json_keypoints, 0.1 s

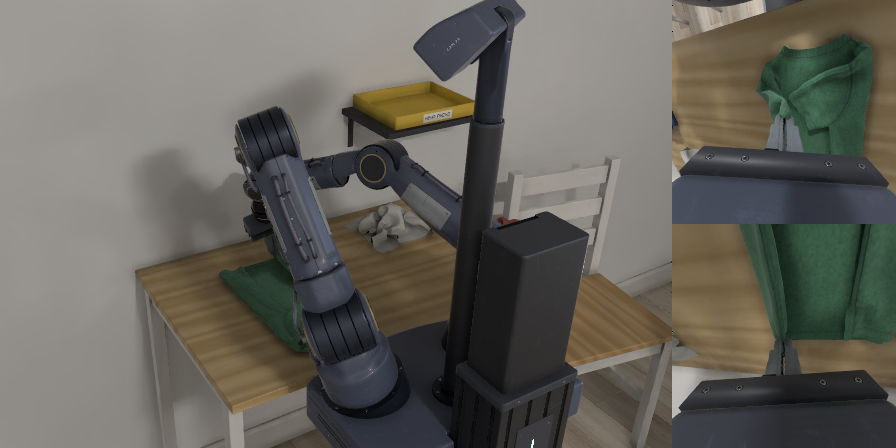R 637 44 50, 23 -23 -95, 5 97 -22, 2. L 380 57 99, -7 -32 -94, 18 93 -33, 3. Base. Camera -840 767 985, 75 -46 -47, -52 -86 2
{"right": {"points": [609.0, 71.3, 163.9, 636.0, 33.1, 52.9, 637.2, 54.9, 47.9]}, "left": {"points": [388.1, 95.6, 212.3, 382.0, 67.6, 95.2, 378.0, 46.7, 102.6]}, "base": [0.0, 0.0, 0.000]}

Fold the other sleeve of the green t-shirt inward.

{"right": {"points": [609.4, 84.4, 157.8, 635.9, 42.8, 47.9, 637.1, 62.1, 42.7]}, "left": {"points": [393.5, 117.4, 199.1, 383.3, 85.3, 83.5, 377.8, 67.5, 90.7]}, "base": [0.0, 0.1, 0.000]}
